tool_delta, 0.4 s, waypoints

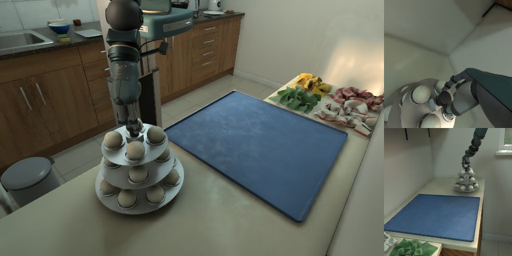R -128 291 413, 0 100 0, 1 0 -100, 11, tips 3 28 125, 25 65 125, 6 44 70. Base. Camera 494, 2 59 81, 100 -3 0

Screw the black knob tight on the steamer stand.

R500499500500500500489t514510497i491491497m500500500 B500500500
